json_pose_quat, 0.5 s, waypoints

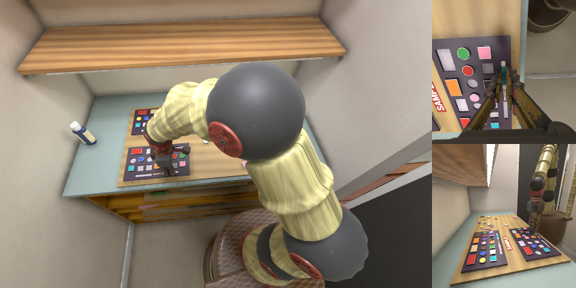R 427 265 44, 2 7 -100, -98 18 0, 9. Camera 43 175 780, 52 -15 -84, -28 -96 0
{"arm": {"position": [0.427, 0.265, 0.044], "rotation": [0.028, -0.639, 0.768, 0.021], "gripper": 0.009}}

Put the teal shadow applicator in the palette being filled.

{"arm": {"position": [0.427, 0.266, 0.040], "rotation": [0.005, -0.639, 0.769, -0.001], "gripper": 0.006}}
